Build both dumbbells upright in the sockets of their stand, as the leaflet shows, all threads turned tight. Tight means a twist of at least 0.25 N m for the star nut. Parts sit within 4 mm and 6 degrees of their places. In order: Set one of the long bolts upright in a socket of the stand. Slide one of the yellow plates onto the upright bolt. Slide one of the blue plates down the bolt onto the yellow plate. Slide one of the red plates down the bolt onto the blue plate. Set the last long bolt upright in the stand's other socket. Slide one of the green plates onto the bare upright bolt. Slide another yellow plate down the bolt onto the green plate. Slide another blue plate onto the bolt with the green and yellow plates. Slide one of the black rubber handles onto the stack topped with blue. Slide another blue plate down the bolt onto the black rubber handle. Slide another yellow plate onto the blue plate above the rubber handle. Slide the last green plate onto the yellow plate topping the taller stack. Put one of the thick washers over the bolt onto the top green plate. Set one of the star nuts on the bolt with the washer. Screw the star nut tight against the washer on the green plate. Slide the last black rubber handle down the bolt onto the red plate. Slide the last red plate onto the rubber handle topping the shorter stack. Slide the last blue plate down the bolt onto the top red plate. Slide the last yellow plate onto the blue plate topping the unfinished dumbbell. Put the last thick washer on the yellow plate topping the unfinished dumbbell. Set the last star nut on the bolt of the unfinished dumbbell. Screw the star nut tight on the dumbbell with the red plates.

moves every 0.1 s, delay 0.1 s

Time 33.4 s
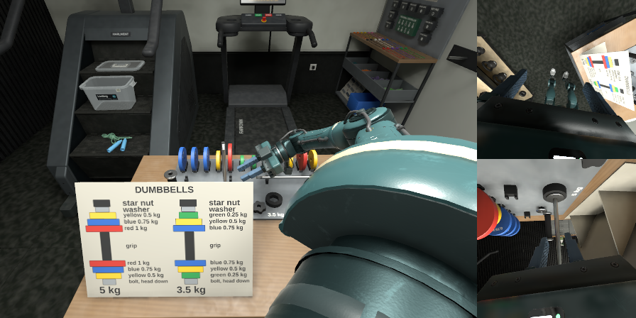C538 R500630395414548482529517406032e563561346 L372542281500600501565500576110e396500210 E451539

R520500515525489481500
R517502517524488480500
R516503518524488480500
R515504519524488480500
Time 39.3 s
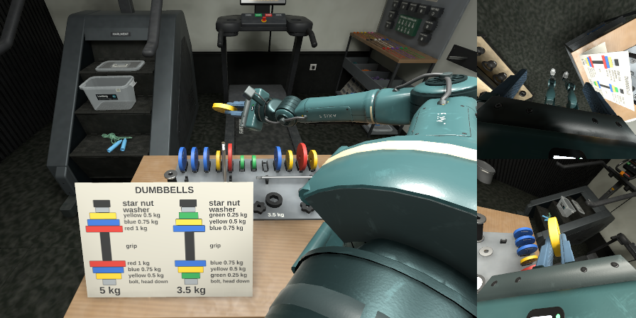C538 R489584420424525560522423560014e581542338 L372542281500600500565500576110e396500210 E451539

R497500466528484497500
R499504461528484497500
R502508457527484497500
R505510456526485498500
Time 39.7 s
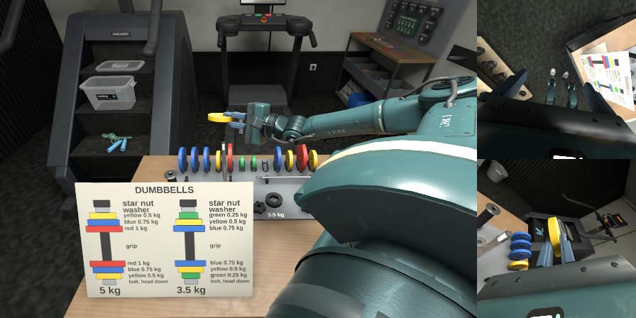C538 R488585405412508547507404528014e584542335 L372542281500600500565500576110e396500210 E451539

R506509462521487498500e505502494
R506507472515491499500e504502495
R503503485508495500500e502501498
Re499500500
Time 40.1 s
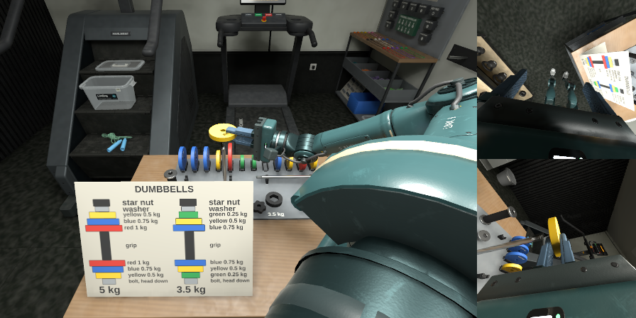C538 R491588391406500534501400502014e587542333 L372542280500600500565500576110e396500210 E451539

hold
hold
hold
R500501499
R500503499501500501500
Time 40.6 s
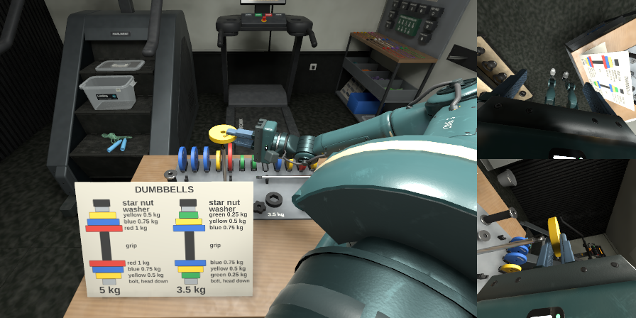C538 R491589391406499533501400501014e587542333 L372542281500600500565500576110e396500210 E451539

R499504498
R499504498
R500504499
R500504499
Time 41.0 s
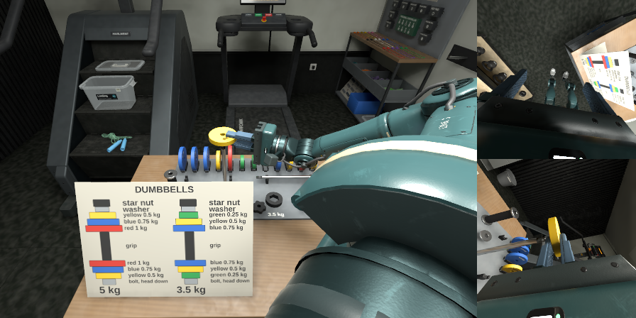C538 R490591390406499533501400501014e586543334 L372542281500600500565500576110e396500210 E451539

R500504499
R500504499
R500504500
R500504500
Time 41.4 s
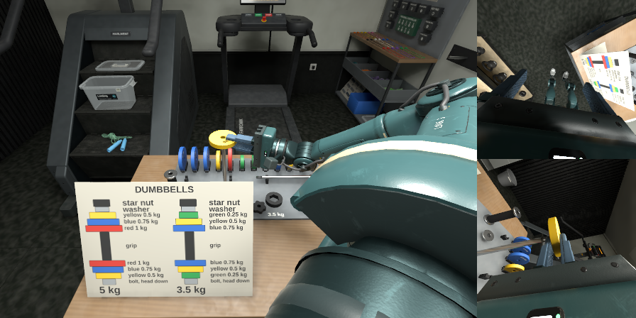C538 R490593390406499533501400500014e584543335 L372542281500600500565500576110e396500210 E451539

R500504500
R500504499
hold
R500500500
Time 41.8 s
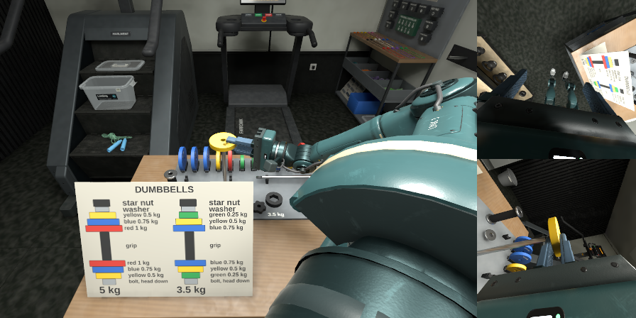C538 R490595390406499533501400501014e583544336 L372542281500600500565500576110e396500210 E451539

hold
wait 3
R500498499
R500497499
hold
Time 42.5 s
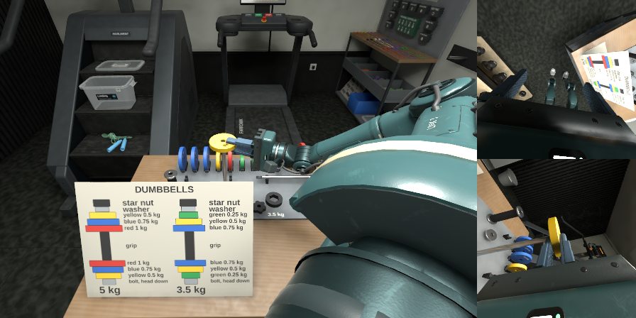C538 R490596390406499533501400501014e583544336 L372542281500600500565500576110e396500210 E451539

hold
hold
R500506500
R500516500
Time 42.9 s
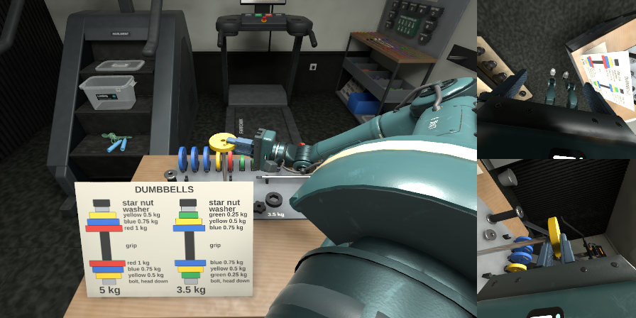C538 R490595390406499533501400501014e583544336 L372542281500600500565500576110e396500210 E451539

R500528500
R500537499
R500543499
R500546500
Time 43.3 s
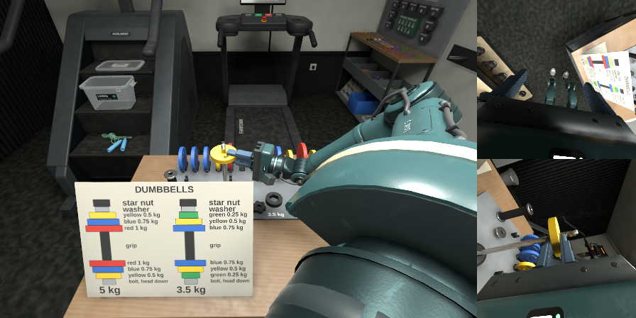C538 R490609390406498533502400501014e576547341 L372542281500600500565500576110e396500210 E451539

R500547500
R500546500500501500500
R500542499
R500536499
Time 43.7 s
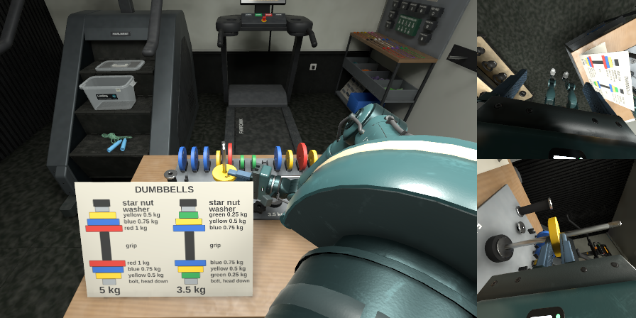C538 R490629390406499534502400501014e563559346 L372542281500600500565500576110e396500210 E451539

R500527500
R500517501
R500508500
hold
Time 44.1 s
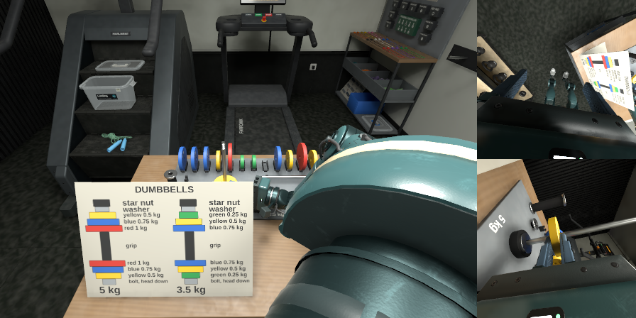C538 R490639390406499534502400501014e555570345 L372542280500600500565500576110e396500210 E451539

hold
R500498500
R500499500501500500540
R500499500501500500540
R500499500500500500540
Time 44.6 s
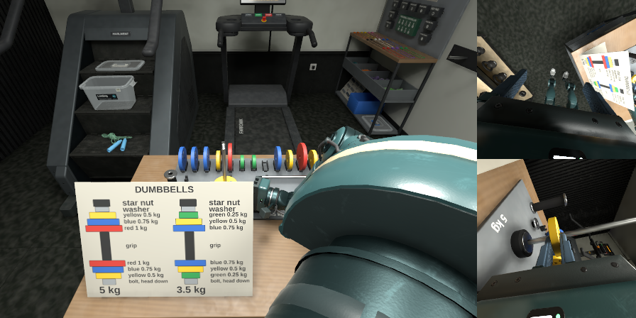C538 R490640390406499534501400501019e555571345 L372542281500600500565500576110e396500210 E451539

R500499500500500500540
R500499500500500501540
R500499500500500501533
hold
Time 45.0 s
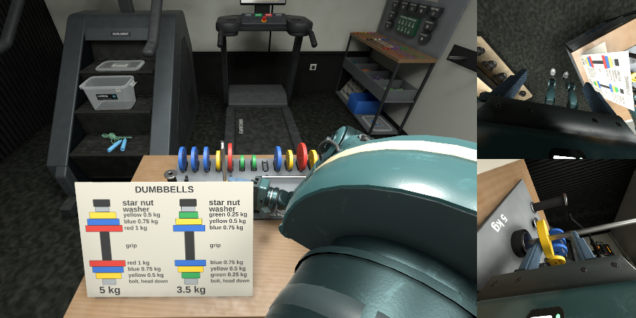C538 R490640390406499534501400501061e555571345 L372542281500600501565500576110e396500210 E451539

hold
hold
hold
hold
hold
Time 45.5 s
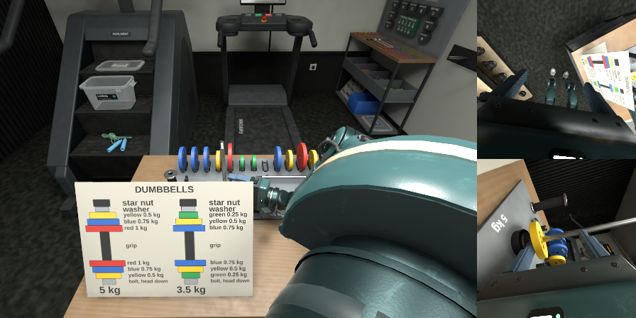C538 R490640390406499534501400501084e555571345 L372542281500600500565500576110e396500210 E451539

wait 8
R501499499
R508499497
R516499495
R524498493
R527498495498501501500
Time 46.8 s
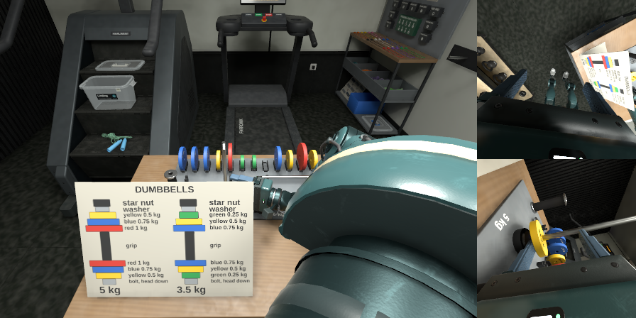C538 R493640389406499534501400501084e556570344 L372542281500600500565500576110e396500210 E451539

R526495508493505505500
R522491522488509508500
R518484537482514511500
R515479546478517513500
